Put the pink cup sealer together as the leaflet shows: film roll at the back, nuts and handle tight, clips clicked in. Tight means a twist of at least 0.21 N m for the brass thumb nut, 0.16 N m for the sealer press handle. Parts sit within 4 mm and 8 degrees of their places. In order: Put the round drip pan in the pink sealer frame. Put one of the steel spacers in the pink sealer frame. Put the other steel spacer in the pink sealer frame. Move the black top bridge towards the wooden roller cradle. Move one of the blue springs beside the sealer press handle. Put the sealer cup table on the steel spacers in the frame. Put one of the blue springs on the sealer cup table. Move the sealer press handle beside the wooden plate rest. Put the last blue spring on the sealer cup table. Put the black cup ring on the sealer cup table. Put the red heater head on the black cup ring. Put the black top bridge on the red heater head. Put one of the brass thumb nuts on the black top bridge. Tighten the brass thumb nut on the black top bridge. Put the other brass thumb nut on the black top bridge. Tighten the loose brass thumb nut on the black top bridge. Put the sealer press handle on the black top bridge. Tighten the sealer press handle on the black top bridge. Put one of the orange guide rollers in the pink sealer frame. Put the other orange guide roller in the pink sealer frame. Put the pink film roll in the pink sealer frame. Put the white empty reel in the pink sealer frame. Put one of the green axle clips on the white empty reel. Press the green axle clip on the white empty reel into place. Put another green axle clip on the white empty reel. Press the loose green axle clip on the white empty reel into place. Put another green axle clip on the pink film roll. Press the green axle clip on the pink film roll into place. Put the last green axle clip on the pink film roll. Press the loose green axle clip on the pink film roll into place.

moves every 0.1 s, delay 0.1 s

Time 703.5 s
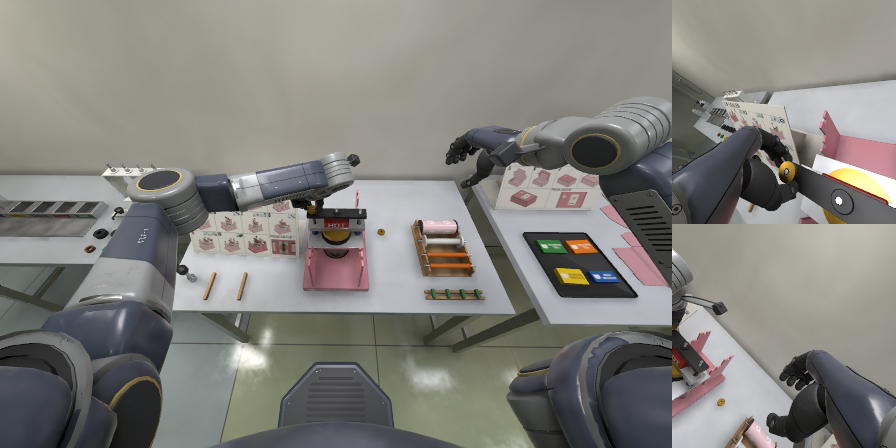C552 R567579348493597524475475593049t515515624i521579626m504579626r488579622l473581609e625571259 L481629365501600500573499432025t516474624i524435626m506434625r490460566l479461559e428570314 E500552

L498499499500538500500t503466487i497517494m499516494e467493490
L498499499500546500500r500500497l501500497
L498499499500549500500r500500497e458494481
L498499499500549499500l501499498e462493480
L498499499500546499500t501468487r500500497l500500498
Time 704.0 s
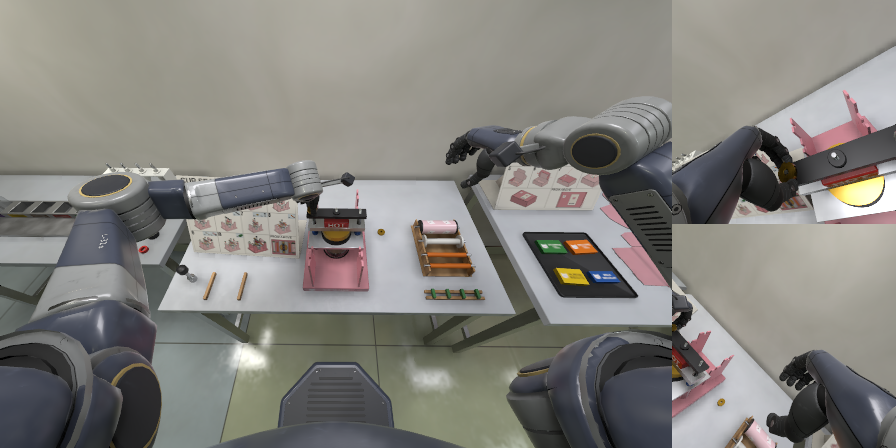C552 R567579348493597524475475593049t515515624i521579626m504579626r488579622l473581609e625571259 L481630365500600498504498400020t517472624i523437625m506436625r490460562l479460556e408566306 E500552

L498499499500542500500e479490487
L498499500500538500500r500499497l500500498
L498499500500535499500
L498499500501534499500r500499498l500499498
L498499500500534499500
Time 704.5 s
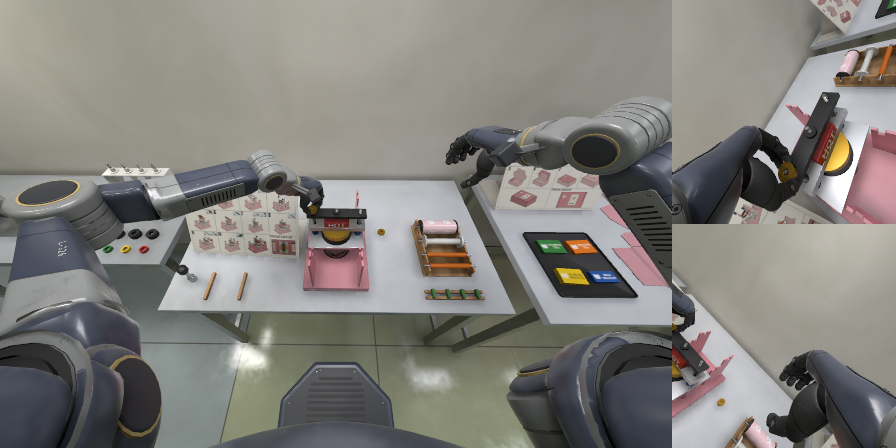C552 R567579348493597524475475593049t515515624i521579626m504579626r488579622l473581609e625571259 L481629365499600498435498424020t517471624i523436625m506436625r490459558l479460553e401566301 E500552

L498499500500535499500t500469487r499499498
L499499501500537499500
L499499500500532499500r499499499l500499499
L499499500500523499500
L499499500500518500500
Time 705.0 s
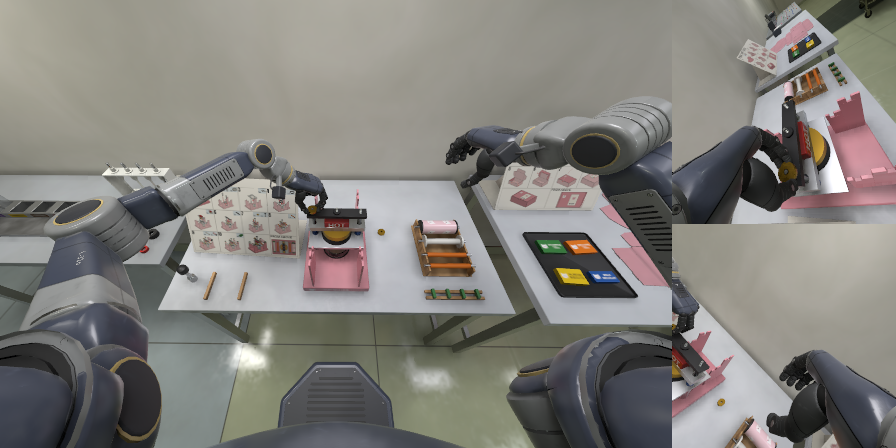C552 R567579348493597524475475593049t515515624i521579626m504579626r488579622l473581609e625571259 L481630365499600499403499476020t516471624i523436625m506436625r490458556l478459551e407576303 E500552

L499499500500517500500
L499499500500517500500
L499499500500517500500
L499499501500526500500t499469487r500499500e528494516
L499499501500540501500
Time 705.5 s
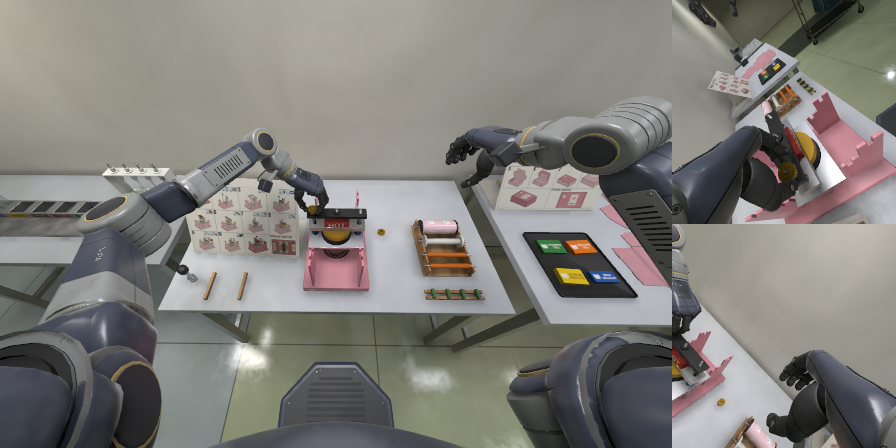C552 R567579348493597524475475593049t515515624i521579626m504579626r488579622l473581609e625571259 L481630365499600500400499510020t516471624i523436625m506436625r490458556l478458551e416576309 E500552

L500499500500541501500
L500499500499532500500
L500499500500519500500
hold
L500499500500502500500
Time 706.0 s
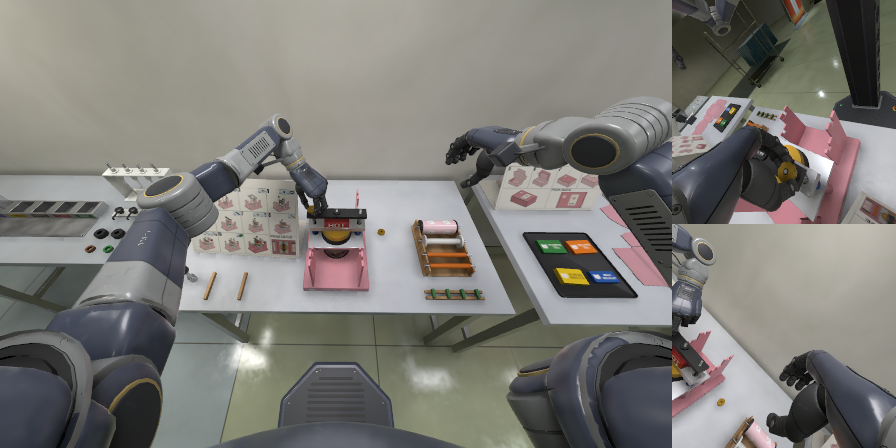C552 R567579348493597524475475593049t515515624i521579626m504579626r488579622l473581609e625571259 L481630365499600500420499560020t516471624i523436625m506436625r490457556l478458551e433572315 E500552

hold
hold
L500500499
hold
hold
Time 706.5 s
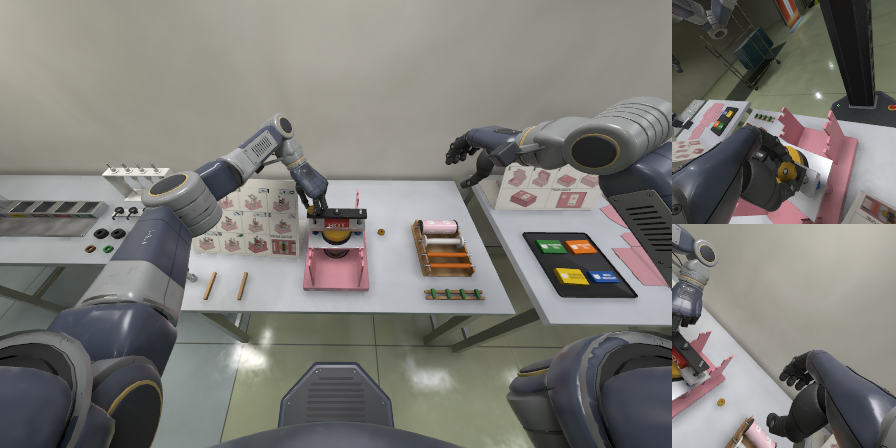C552 R567579348493597524475475593049t515515624i521579626m504579626r488579622l473581609e625571259 L481630365499600500421499561020t515471624i523436625m506435625r490457556l478458551e434572315 E500552

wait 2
L500499500t499484495i499508497m500508497
L501499500500498500500t500499500i500501500m500501500
L501499500500496500500t500502500i500499500m500499500
L501499500500493500500t500502500i500497500m500498500
L500499499500484500500t500503500i499496500m500497500
L499499499500473500500t499504500i499495500m500495500r500501502l500501501
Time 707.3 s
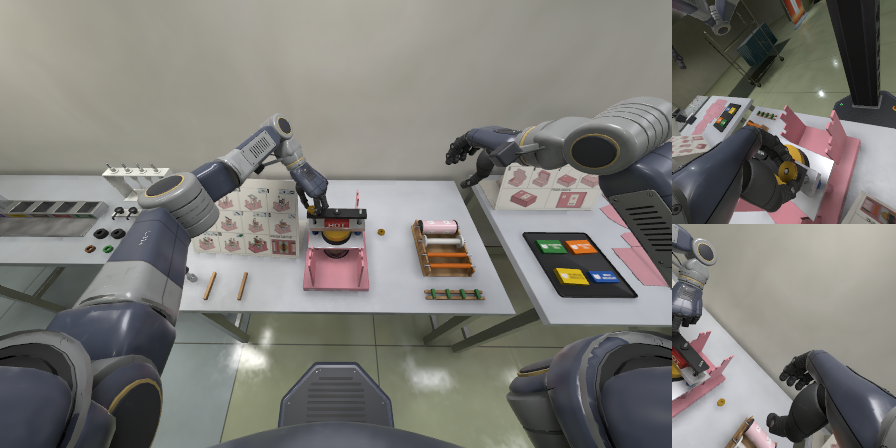C552 R567579348493597524475475593049t515515624i521579626m504579626r488579622l473581609e625571259 L481630366498600500416499554026t515474624i524433625m506433626r490457556l478458551e429573314 E500552

L498500498500462500500t500504500i500496500m500496500r500502504l500500503e455510482
L498499498500454500500t500502500i501498500r500501503l500501503
L499499498500451499500r500501506l501502506
L500499498501452499500e465497480
L500499498501457499500r500501505l500500503
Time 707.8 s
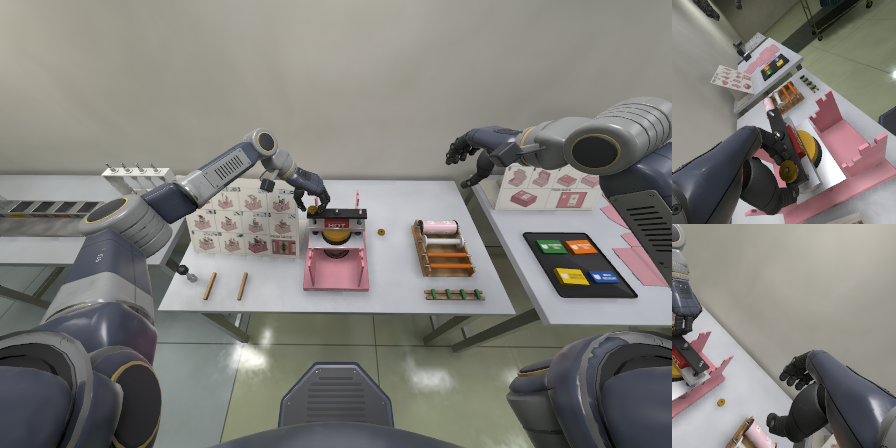C552 R567579348493597524475475593049t515515624i521579626m504579626r488579622l473581609e625571259 L481630366499600499402498479034t515478624i524429626m506429626r490459562l478460556e406576303 E500552

L500499498500461499500r500500502l500500502
L500500499500462499500r500500502e491489496
L499499499500463500500
L500499498500464500500
L500499499500462500500
